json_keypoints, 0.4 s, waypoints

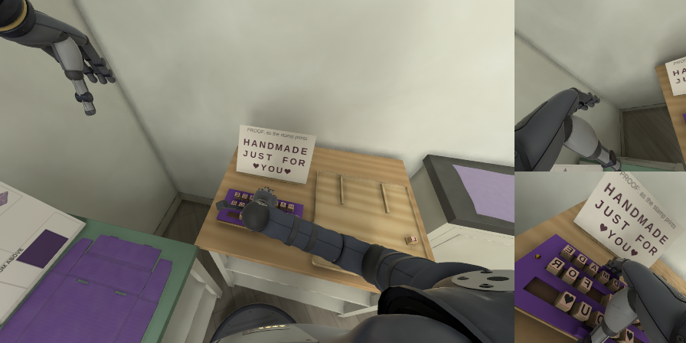R 462 -94 30, 6 0 -100, 90 -43 5, 96, tips 18 -24 117, 20 120 115, 3 119 119, -13 119 114, -28 107 100. L 537 203 474, 0 0 -100, -100 0 0, 96, tips 15 12 123, 21 -106 124, 4 -106 125, -13 -107 122, -28 -104 102. Base. Camera 126 -16 664, 63 -13 -77, -21 -98 0
{"right": {"points": [455.3, -93.7, 149.6, 410.0, -68.7, 26.8, 514.4, -119.1, 32.9], "thumb": [18.3, -23.9, 116.6], "index": [20.3, 119.7, 115.4], "middle": [3.3, 119.0, 119.4], "ring": [-12.7, 119.2, 114.2], "little": [-27.8, 107.1, 100.4]}, "left": {"points": [537.2, 202.9, 594.5, 479.1, 202.9, 474.5, 595.1, 202.9, 474.4], "thumb": [15.1, 12.0, 123.1], "index": [21.1, -105.7, 124.2], "middle": [4.0, -106.2, 125.3], "ring": [-12.5, -106.9, 121.5], "little": [-28.1, -104.4, 102.2]}, "base": [0.0, 0.0, 0.000]}

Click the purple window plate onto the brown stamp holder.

{"right": {"points": [456.2, -93.5, 155.7, 410.1, -68.5, 33.1, 514.3, -119.3, 38.6], "thumb": [16.2, -6.6, 122.6], "index": [20.2, 104.0, 121.5], "middle": [3.9, 104.4, 122.7], "ring": [-12.8, 114.8, 116.0], "little": [-28.1, 108.1, 99.2]}, "left": {"points": [536.8, 201.8, 594.3, 478.8, 201.8, 474.3, 594.8, 201.9, 474.3]}, "base": [-0.4, 0.0, -0.001]}
